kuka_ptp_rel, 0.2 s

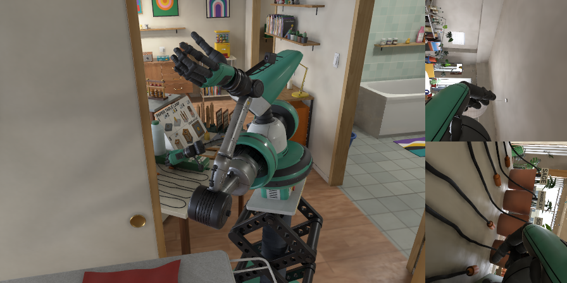R joints 49 49 -64 98 7 -36 -3, 629 -202 41, 69 -41 -60, 52 85 1, 14, tips 15 27 125, 15 67 125, 6 44 75, -10 40 66, -21 39 59. L joints 45 89 59 133 26 -101 139, 107 465 801, 66 25 71, 24 -96 11, 96, tips 15 12 123, 21 -106 124, 4 -106 125, -13 -107 122, -28 -104 102. Torso joints 239. Base. Camera -237 1106 891, 38 -82 -42, -91 -41 -3

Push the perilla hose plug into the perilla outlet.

R: PTP_REL {A1 -1.54, A2 -1.07, A3 0.28, A4 -2.09, A5 -2.27, A6 1.64, A7 0.96}
R: GRIP(13.8)
